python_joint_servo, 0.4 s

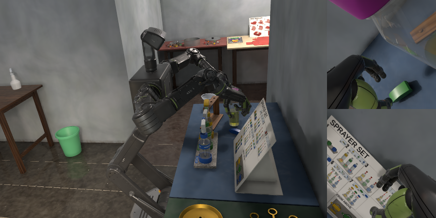R joints 122 76 -98 120 85 -70 36, 448 -288 1116, 10 2 -99, 97 21 10, 40, tips 15 19 124, 24 73 125, 6 74 125, -10 40 66, -21 39 60. L joints 102 66 -122 118 41 -66 69, 470 340 885, -2 26 -97, -100 -8 0, 40, tips 14 -19 124, 23 -75 125, 6 -75 125, -10 -41 66, -21 -39 60. Torso joints 405. Base. Camera 396 -1357 1642, -22 89 -41, 98 19 -11
right.servo_j([2.129, 1.318, -1.703, 2.101, 1.480, -1.229, 0.627])
right.gripper.move(0.040)
right.move_thumb(0.015, 0.019, 0.124)
right.move_index(0.024, 0.073, 0.125)
right.move_middle(0.006, 0.074, 0.125)
right.move_ring(-0.010, 0.040, 0.066)
right.move_little(-0.021, 0.039, 0.060)
left.servo_j([1.777, 1.144, -2.123, 2.066, 0.723, -1.144, 1.213])
left.gripper.move(0.040)
left.move_thumb(0.014, -0.019, 0.124)
left.move_index(0.023, -0.075, 0.125)
left.move_middle(0.006, -0.075, 0.125)
left.move_ring(-0.010, -0.041, 0.066)
left.move_little(-0.021, -0.039, 0.060)
torso.move(0.405)
base.move(0.000, 0.000, 0.000)

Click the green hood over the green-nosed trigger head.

right.move_index(0.024, 0.074, 0.125)
left.servo_j([1.755, 1.142, -2.125, 2.057, 0.702, -1.131, 1.225])
left.move_little(-0.021, -0.039, 0.059)
